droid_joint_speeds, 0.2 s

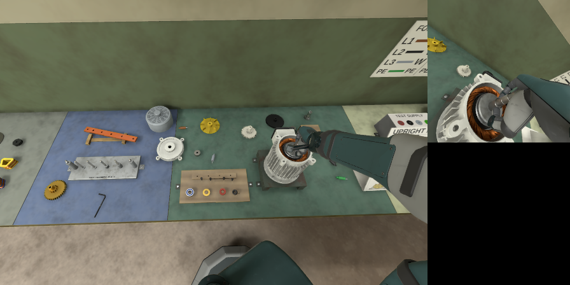R joints -44 21 120 2 0, 426 373 998, 0 0 -100, 72 70 0, 7, tips 18 32 106, 19 62 108, 6 45 62. Torso joints 672. Base. Head 58 58. Camera -25 231 1609, 28 45 -85, 85 -53 0

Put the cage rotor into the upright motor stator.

[0.00, 0.07, 0.03, -0.10, 0.00, 1.00, 0.000, 0.000, 0.000, 0.000, 0.000, 0.000, 0.000, 0.000, 0.000, 0.000, 0.000, 0.000, 0.00, 0.00, 0.00]
